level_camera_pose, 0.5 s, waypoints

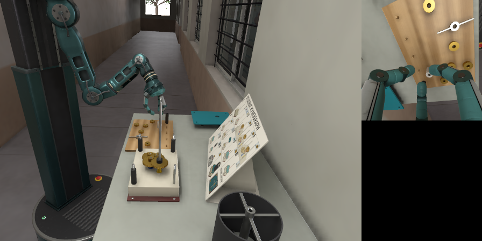R -84 453 1011, 15 99 4, -70 8 71, 30, tips 0 -23 152, 20 12 153, -20 12 152. Base. Camera 586, 3 44 90, 100 -6 0
R479613503515599504430508571030t500500500i500500500m500500500 B500500500

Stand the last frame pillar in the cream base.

R490618533521596519437499578030
